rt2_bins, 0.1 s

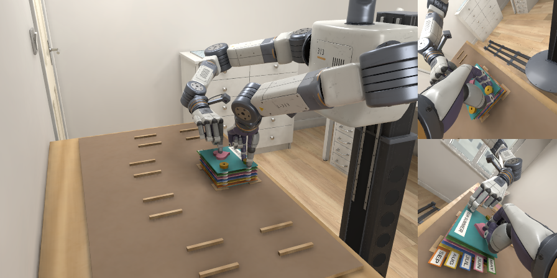R 461 -34 77, 0 51 -86, 0 86 51, 0, tips 21 44 81, 17 50 125, 6 43 75, -10 40 66, -22 39 60. L 410 53 74, 1 0 -100, 30 96 0, 17, tips 16 -31 124, 23 -63 125, 6 -64 125, -10 -43 56, -22 -42 51. Base. Camera 815 876 518, -31 -87 -39, -94 34 -2

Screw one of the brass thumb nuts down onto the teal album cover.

0 128 128 128 128 128 128 255 128 128 128 128 128 128 128 128 128 128 128 128 128 128 128 128 128 128 129 128 86 248 128 127 128 128 129 128 128 128 128 128 128 128 128 128 128 128 128 128
